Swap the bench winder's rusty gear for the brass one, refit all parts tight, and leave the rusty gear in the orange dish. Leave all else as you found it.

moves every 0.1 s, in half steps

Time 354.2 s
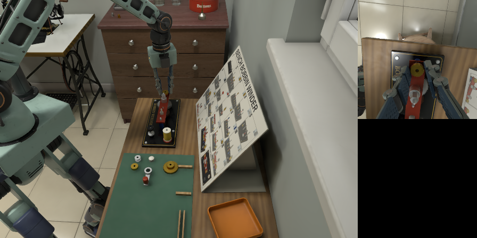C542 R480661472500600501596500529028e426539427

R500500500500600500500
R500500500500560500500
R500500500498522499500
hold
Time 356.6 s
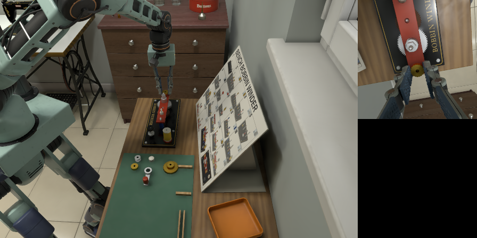C542 R480661472500600500400500491023e441548407

R500500500500390500500
R500500500500390500500e522528471
R500500500500390500500
R500500500502390501500
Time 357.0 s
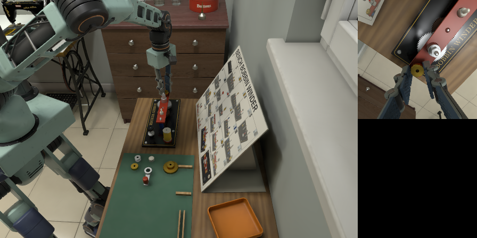C542 R480661472501600500440501420023e445553401

R500500500499390502500
R500500500500390500500
R500500500500392500500
R500500500500408500500e516528481
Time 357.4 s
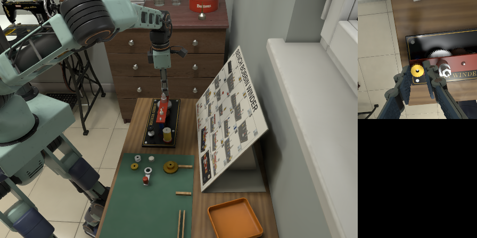C542 R480661473501600500517500401023e448559397

R500500500500426500510
R500500500500458500505
R500500500499486502500
R500500500
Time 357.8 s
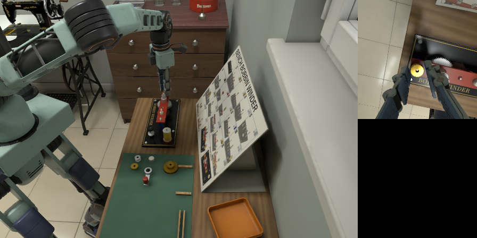C542 R480661473500600500542500409029e450562395

R500500500500500500500
hold
R500500500
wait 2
R500500500500546500500
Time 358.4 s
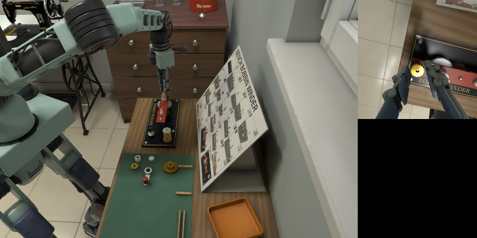C542 R480661473500600500542500409029e450562395

R500500500500592500500
R499500502500608500500e486474515
R499500502500606500500
R500500500500608500500
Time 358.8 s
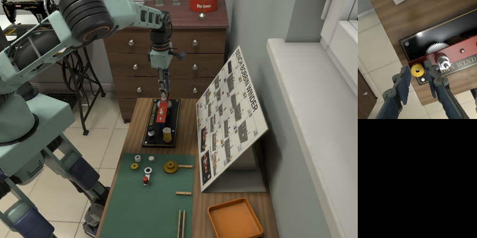C542 R480661473500600500479500402029e447557398

R500498500500610500500
R498498499500610500500
R500500500500608500500e483478520
R500500500500608500500
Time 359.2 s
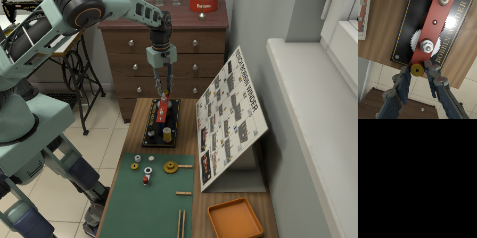C542 R480661473500600500409500458029e443551404

R500500500500608500500
R500500500500608500500
R500500500500608500500
R500500500500608500500e484484523
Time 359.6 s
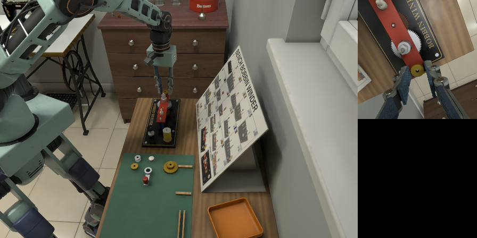C542 R480661473500600500407500538029e439546409

R500500500500608500500
R500500500500608500500
R500500500500608500500
R500500500500608500500
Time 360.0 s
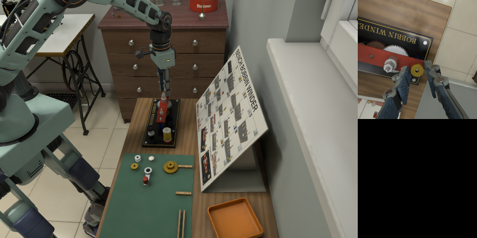C542 R480661473500600500465500594029e435542415

R500500500500608500500
R500500500500608500500
R498500499500608500500e484492523
R500500500500606500500
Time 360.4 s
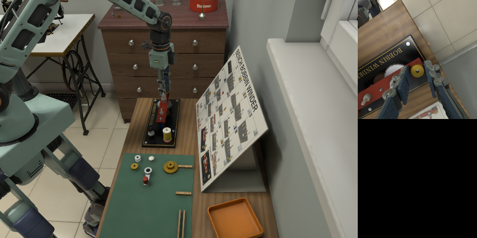C542 R480661473500600500545500589029e430540421

R500500500500608500500
R500500500500608500500
R500500500500608500500
R500500500500608500500
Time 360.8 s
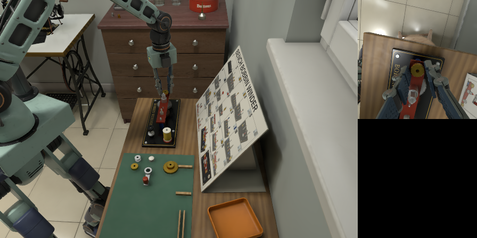C542 R480661473500600501596500529029e426539427

R500500500500600500500
R500500500500562500500
R500500500500522500500
hold
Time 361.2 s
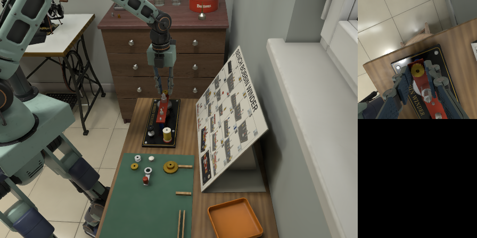C542 R480661473500600501598500480029e423538431

hold
R500500500498490499489
R500500500498478499500
R500500500500444500500
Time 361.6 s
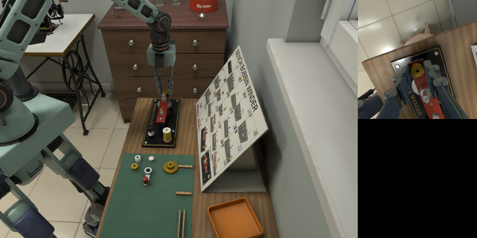C542 R480661473500600500599500488025e423538431

R498500499499408502500e522504471
R498500499499392502500
R500500500501390503500
R500500500502390501490
